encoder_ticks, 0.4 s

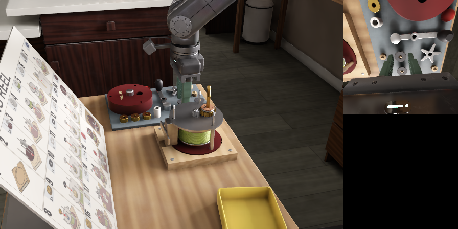R joints -3 56 76 0 47 -23, 627 -34 31, 1 0 -100, 45 -89 1, 33. Torso joints 471. Camera 480 811 515, 17 -83 -53, -98 -21 1
2011,2683,2917,2045,2587,1781,33,471

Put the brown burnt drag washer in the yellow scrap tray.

1999,2587,2913,2045,2687,1792,33,471
